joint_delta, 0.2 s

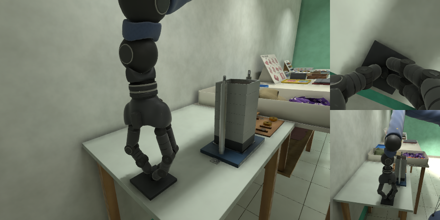R joints 106 13 -125 89 -59 18 -12, 815 -8 37, -3 0 -100, -100 5 3, 8, tips 0 -17 177, 15 11 178, -15 14 178. Torso joints 658. Camera 657 305 286, 34 -90 -29, -94 -33 -6

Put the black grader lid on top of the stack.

R500500500500500500500499t500499500i500498500m500499500
